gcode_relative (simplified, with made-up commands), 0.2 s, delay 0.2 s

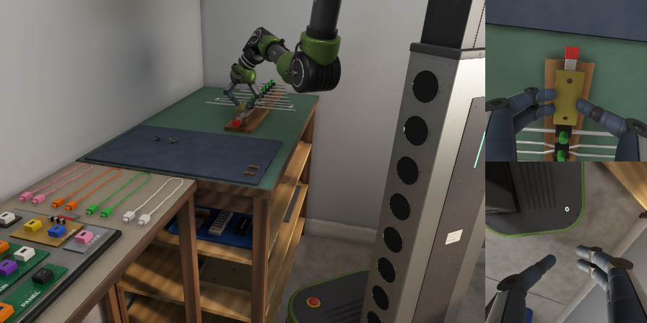R 103 -221 554, 12 0 -99, 99 0 12, 30, tips 0 -24 146, 12 23 147, -12 23 147. L 525 255 880, 0 0 -100, 62 78 1, 25, tips 0 21 129, 12 -21 131, -12 -21 131. Base. Camera -659 724 1260, 84 -33 -42, -37 -93 0

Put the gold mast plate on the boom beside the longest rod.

T1 G91 G1 X0.0 Y0.0 Z0.0 A0.0 B0.0 C0.0 S30.0
T2 G91 G1 X0.5 Y0.3 Z-1.1 A0.0 B0.0 C0.0 S10.3
